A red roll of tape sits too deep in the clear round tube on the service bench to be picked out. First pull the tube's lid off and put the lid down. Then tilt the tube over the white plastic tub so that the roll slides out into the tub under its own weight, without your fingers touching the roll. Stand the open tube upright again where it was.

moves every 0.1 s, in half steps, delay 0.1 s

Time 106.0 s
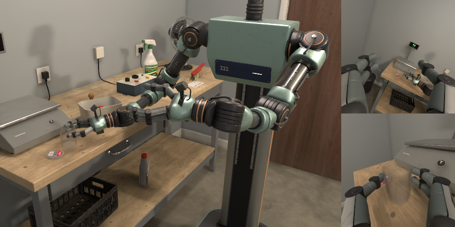C523 R400644541409514461461501592055t500462645i512535646m488536646e494620631 L481573449405494532532465588088t500553645i512448647m488448646e584598491

hold
hold
R504500502499498498500t500503500i500498500m500498500
Rt500501500i500500501m500499500
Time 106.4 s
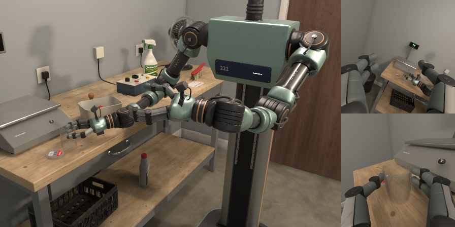C523 R400644541409514461461501592055t500462645i512535646m488536646e494620631 L482573449405494532532465588088t500553645i512448647m488448646e584598491

Rt500498500i500502500m500502500
Rt500497500i500503500m500503500
Rt500496500i500504500m500504500
Rt500493500i500509500m500508500
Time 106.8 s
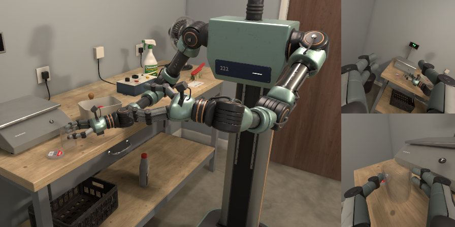C523 R400645541409515461460502592061t500459645i512537647m488538646e493620631 L481573449405494532532465588088t500553645i512448647m488448646e584598491

R509494504t500485500i500516500m500515500
R518494508t500486500i500516500m500515500
R532492514m500511500
R543488518
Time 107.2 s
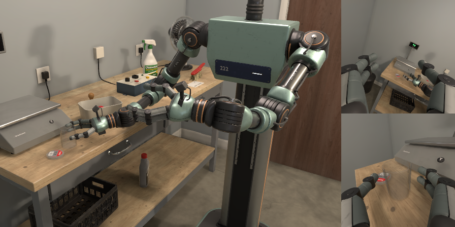C523 R403644543409515461460502592091t500445646i512554647m488553647e495619634 L481573449405494532532465588088t500553645i512448647m488448646e584598491

R550478521
R553468522
R553454522
R547446521
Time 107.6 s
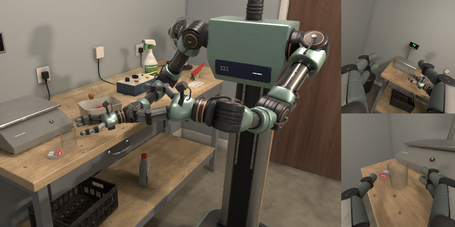C523 R414638547409515460460502592094t500444646i512555647m488555647e496615643 L482573449406494532532465588088t500553645i512448647m488448646e584598491

R537450515
R528462511
R516478507
hold
